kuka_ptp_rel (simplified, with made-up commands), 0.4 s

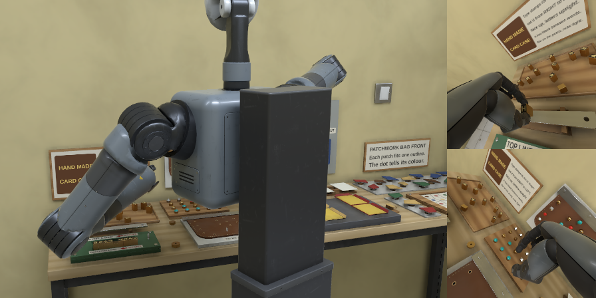R joints 98 94 -127 144 27 -49 96, 472 -214 154, 1 0 -100, 100 1 1, 12, tips 16 26 123, 25 66 125, 6 44 75, -13 40 67. L joints 21 36 -50 118 -4 -86 75, 533 103 85, 14 -1 -99, -97 -23 -13, 5, tips 16 -31 123, 25 -59 125, 6 -45 64, -14 -42 57. Torso joints 716. Base. Camera -787 705 578, 76 -61 -21, -62 -78 0

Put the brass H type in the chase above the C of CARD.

R: PTP_REL {A1 0.01, A2 -0.07, A3 0.01, A4 -0.08, A5 0.06, A6 0.03, A7 0.00}
R: GRIP(13.0)
L: PTP_REL {A1 -10.26, A2 8.47, A3 -4.97, A4 11.78, A5 -7.22, A6 8.69, A7 -1.70}
L: GRIP(0.0)
